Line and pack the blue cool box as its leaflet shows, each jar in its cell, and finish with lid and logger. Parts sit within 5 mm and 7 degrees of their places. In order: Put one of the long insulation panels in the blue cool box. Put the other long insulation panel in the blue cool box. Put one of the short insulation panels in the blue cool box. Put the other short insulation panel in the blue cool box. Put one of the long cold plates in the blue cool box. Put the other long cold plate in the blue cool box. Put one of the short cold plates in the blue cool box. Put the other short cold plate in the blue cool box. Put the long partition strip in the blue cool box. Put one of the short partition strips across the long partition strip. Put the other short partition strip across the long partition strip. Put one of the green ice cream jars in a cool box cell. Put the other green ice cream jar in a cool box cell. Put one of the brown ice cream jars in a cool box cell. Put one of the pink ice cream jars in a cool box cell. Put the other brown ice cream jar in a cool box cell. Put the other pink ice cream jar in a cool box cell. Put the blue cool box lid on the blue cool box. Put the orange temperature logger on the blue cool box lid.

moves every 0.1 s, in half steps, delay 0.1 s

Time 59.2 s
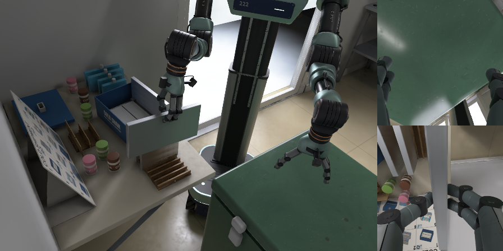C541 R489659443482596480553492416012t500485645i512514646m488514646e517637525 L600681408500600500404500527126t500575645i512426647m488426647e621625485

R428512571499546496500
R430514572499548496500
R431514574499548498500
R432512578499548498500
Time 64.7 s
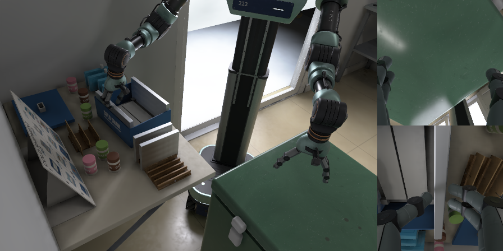C541 R436699505484598509435497424022t500480645i512520646m488519646e475642574 L600680408500600500404500527126t500575645i512426647m488426647e621624485

R581482433506440507500i500501500m500501500
R590488426504442507500t500499501
R593494423504444507500
R587496429502444508500
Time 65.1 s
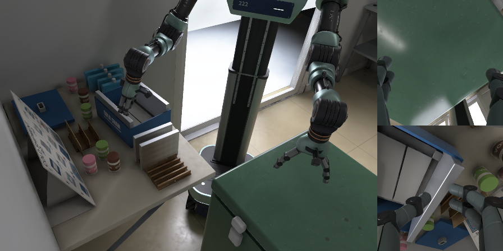C541 R453696491477597504474498403025t500479645i512521647m488520646e488649565 L600681408500600500404500527126t500575645i512426647m488426647e621624485

R585498432502438508500
R582498435500436508500
R580498437500438508500
R579498438498438509500
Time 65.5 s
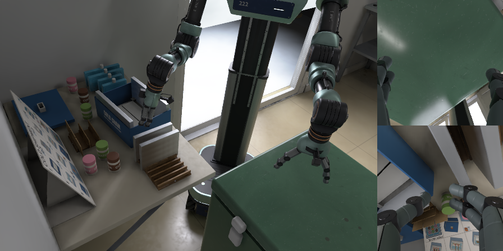C541 R471696475472596494519499402025t500478646i512521647m488521646e507654556 L600681408500600500404500527126t500575645i512426647m488426647e621625485

R573498441498442507500
R558500455497456505500
R538498471499470504500
R517498487499484502500
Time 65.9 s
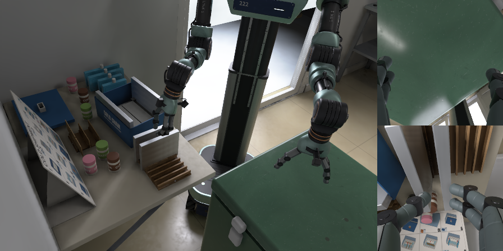C541 R485696464472594482553500415025t500478646i512521647m488521646e521654551 L600681408500600500404500527126t500575645i512426647m488426647e621625485

hold
hold
hold
hold
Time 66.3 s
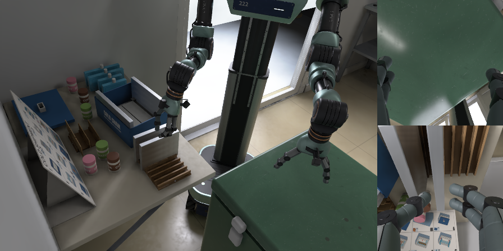C541 R486696462472594480557500418025t500478646i512521647m488521646e523654550 L600681408500600500404500527126t500575645i512426647m488426647e621625485

hold
hold
R499500502
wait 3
R501512504
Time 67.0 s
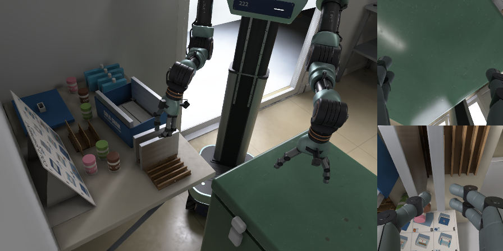C541 R486696462472594480557500418025t500478646i512521647m488521646e523654550 L600681408500600500404500527126t500575645i512426647m488426647e621625485

R501526504
R501532504502500499500
R499530502
R499528502
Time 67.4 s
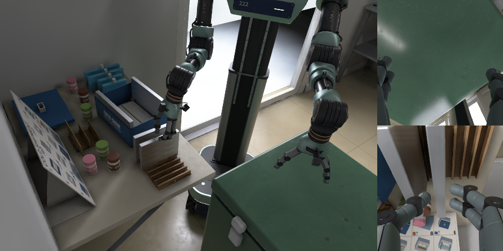C541 R486701463472594481557500418025t500478646i512521647m488521646e523654551 L600681408500600500404500527126t500575645i512426647m488426647e621625485

R501524502t500505500i500496500m500496500
R502516501t500506500i500495500
R501508502m500496500
Rt500506500i500495500m500495500
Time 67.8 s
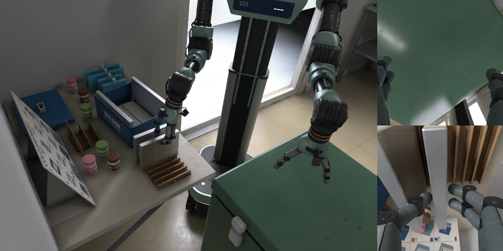C541 R486706462472594481557500418019t500482646i512518647m488518646e522654551 L600681408500600500404500527126t500575645i512426647m488426647e621625485

Rt500501500i500495500
Rt500502499i500499500m500499500
R501500504t500510495i500493497m500494497
Rt500519491i500488495m500488495
Rt500524488i500483492m500483493
